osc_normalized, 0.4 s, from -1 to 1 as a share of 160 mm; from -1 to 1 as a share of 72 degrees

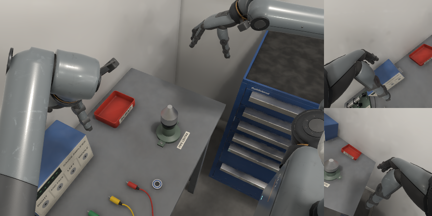R 448 -409 1126, -1 0 -100, 100 0 -1, 96, tips 17 -13 122, 29 106 123, 6 107 125, -18 107 121. L 609 42 1146, -1 0 -100, -100 0 1, 96, tips 17 13 122, 29 -106 123, 6 -107 125, -18 -107 121. Base. Camera 223 247 1633, 33 -55 -77, -84 -54 1

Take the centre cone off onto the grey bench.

[0.000, 0.000, 0.000, 0.000, 0.000, 0.000, -1.00, 0.000, 0.000, 0.000, 0.000, 0.000, 0.000, 0.000, 0.000, 0.000, 0.000, 0.000, 0.000, 0.000, 0.000, 0.000, 0.000, 0.000, 0.000, -1.00, 0.000, 0.000, 0.000, 0.000, 0.000, 0.000, 0.000, 0.000, 0.000, 0.000, 0.000, 0.000, -0.003, 0.000, 0.002]
